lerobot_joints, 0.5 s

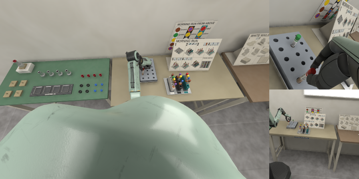R joints -30 20 97 -32 -97 52, 624 196 132, 0 0 -100, 85 -53 0, 4, tips 20 40 148, 21 73 150, 8 53 85, -13 49 75. Torso joints 745. Base. Camera 86 27 853, 39 19 -90, 44 -90 0
{"j1.pos": -29.7, "j2.pos": 19.8, "j3.pos": 97.5, "j4.pos": -32.1, "j5.pos": -96.5, "j6.pos": 51.9, "grip.pos": 4, "thumb_x.pos": 19.6, "thumb_y.pos": 39.7, "thumb_z.pos": 148.3, "index_x.pos": 21.4, "index_y.pos": 73.1, "index_z.pos": 150.5, "middle_x.pos": 7.9, "middle_y.pos": 52.7, "middle_z.pos": 84.5, "ring_x.pos": -13.5, "ring_y.pos": 49.5, "ring_z.pos": 74.8, "t1.pos": 744.6, "forward.pos": 0.0, "left.pos": 0.0, "turn_left.pos": 0.0}

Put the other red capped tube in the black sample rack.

{"j1.pos": -26.8, "j2.pos": 23.8, "j3.pos": 106.6, "j4.pos": -32.3, "j5.pos": -106.5, "j6.pos": 42.6, "grip.pos": 0, "thumb_x.pos": 20.2, "thumb_y.pos": 42.3, "thumb_z.pos": 147.7, "index_x.pos": 21.8, "index_y.pos": 70.3, "index_z.pos": 149.7, "middle_x.pos": 7.8, "middle_y.pos": 52.6, "middle_z.pos": 84.3, "ring_x.pos": -13.4, "ring_y.pos": 49.0, "ring_z.pos": 75.3, "t1.pos": 744.5, "forward.pos": 0.0, "left.pos": 0.0, "turn_left.pos": 0.0}
